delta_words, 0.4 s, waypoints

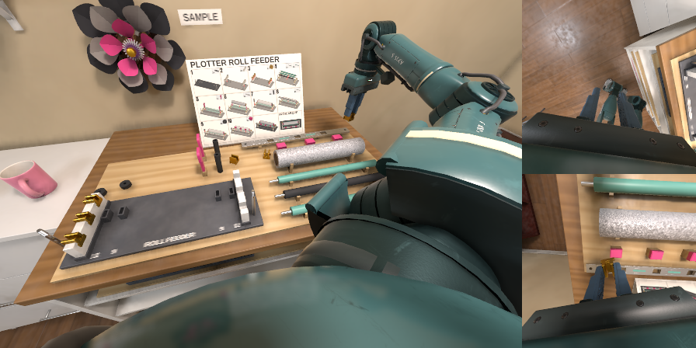R 305 301 600, 0 100 1, -87 1 -49, 18. L -447 244 -102, 0 100 0, 42 0 91, 32. Base. Head -45 45. Camera 1295, 0 71 71, 100 0 0

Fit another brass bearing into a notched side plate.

R left 118 up 28 near 112 ccw 25 close 18 L right 0 B500500500 E501500
